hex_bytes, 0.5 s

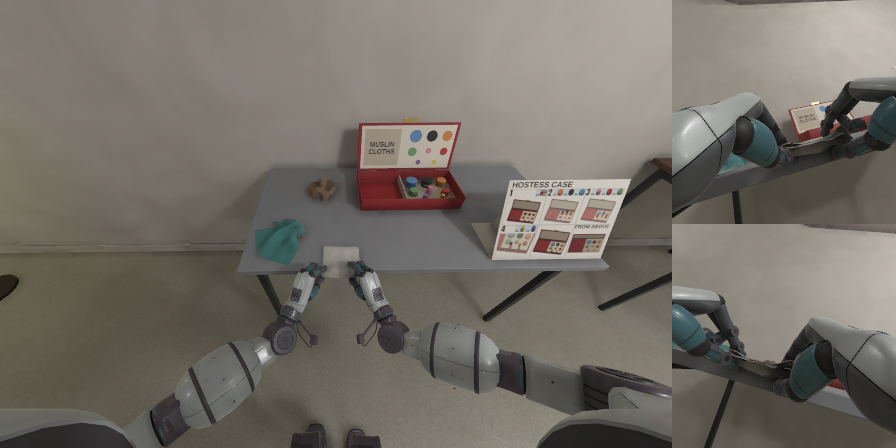R 55 722 421, -47 44 77, 1 -87 50, 12, tips 21 35 154, 23 81 155, 9 55 93. L -48 714 416, 46 44 77, 1 87 -50, 0, tips 21 -45 155, 25 -66 155, 9 -55 84. Base. Head 0 48. Camera 733, 0 74 67, 100 0 0

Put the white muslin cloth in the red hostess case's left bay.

7F08247AC7E57FD7EFFFF80686A80180D7A1802800800800800800800800800800FFF8008008007F78037F8800800800800800800800800
